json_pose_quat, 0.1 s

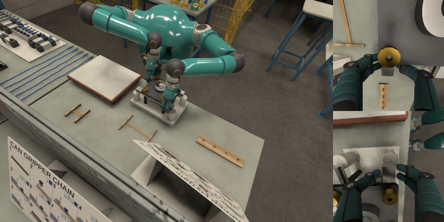R 368 31 112, 1 -2 -100, -96 29 -1, 34, tips 0 -26 145, 12 25 146, -12 26 146. L 522 169 110, 0 1 -100, -96 29 0, 24, tips 0 20 143, 12 -21 145, -12 -22 145. Base. Camera 1064 241 765, -61 -9 -79, -26 96 8
{"right": {"position": [0.368, 0.031, 0.112], "rotation": [0.002, 0.597, -0.802, 0.008], "gripper": 0.034, "thumb": [0.000, -0.026, 0.145], "index": [0.012, 0.025, 0.146], "middle": [-0.012, 0.026, 0.146]}, "left": {"position": [0.522, 0.169, 0.110], "rotation": [0.003, -0.597, 0.802, 0.003], "gripper": 0.024, "thumb": [0.000, 0.020, 0.143], "index": [0.012, -0.021, 0.145], "middle": [-0.012, -0.022, 0.145]}, "base": [0.000, 0.000, 0.000]}

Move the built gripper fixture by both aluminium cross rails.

{"right": {"position": [0.368, 0.031, 0.108], "rotation": [0.001, 0.597, -0.802, 0.008], "gripper": 0.038, "thumb": [0.000, -0.028, 0.145], "index": [0.012, 0.027, 0.147], "middle": [-0.012, 0.027, 0.147]}, "left": {"position": [0.522, 0.169, 0.109], "rotation": [0.003, -0.597, 0.802, 0.002], "gripper": 0.038, "thumb": [0.000, 0.028, 0.145], "index": [0.012, -0.027, 0.146], "middle": [-0.012, -0.027, 0.146]}}
